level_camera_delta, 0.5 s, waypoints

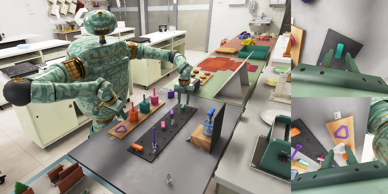R -146 508 786, 27 91 33, -77 0 63, 37. L 205 559 994, 0 100 0, 91 0 -41, 39. Base. Camera 616, -2 46 89, 100 5 0

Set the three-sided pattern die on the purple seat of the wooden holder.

R487552509500493500496 L500500500 B500500500
